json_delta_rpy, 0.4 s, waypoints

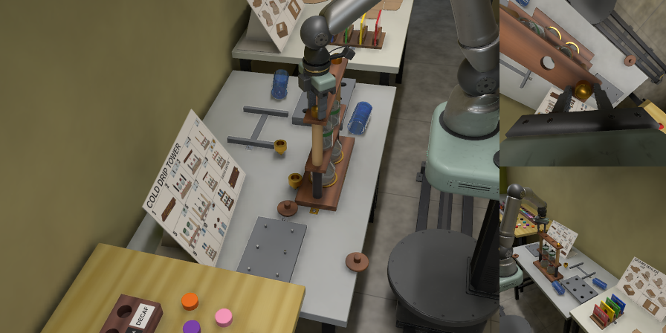R 436 208 348, 0 0 -100, -67 74 0, 42. Camera 178 1348 1217, 28 -69 -67, -95 -30 -8

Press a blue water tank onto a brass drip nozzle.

{"arm": {"position": {"x": -0.1, "y": 0.0, "z": -0.5}, "rotation": {"roll": 0.0, "pitch": 0.0, "yaw": 28.6}}}
